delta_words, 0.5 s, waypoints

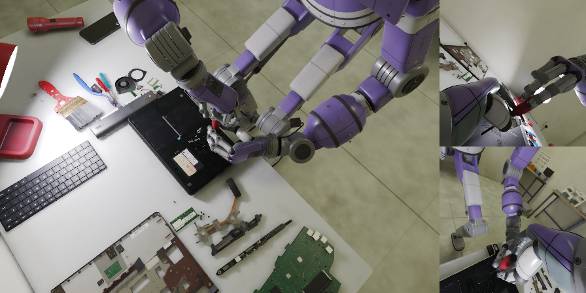R 43 627 401, -1 100 -4, 97 0 -26, 40, tips 15 20 124, 24 74 125, 6 74 126, -10 41 66. L 38 681 398, -80 2 60, 60 5 80, 9, tips 16 -30 125, 21 -55 126, 4 -54 125, -10 -35 99. Base. Camera 788, 7 89 45, 100 -8 0

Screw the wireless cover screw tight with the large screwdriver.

R right 2 up 1 near 1 tipaway 1 ccw 69 tipleft 2 close 1t500500500i500500500m500500500r500500500 L right 0 tipaway 0 open 1t500500499i500500500m500501499r500500500 B500500500
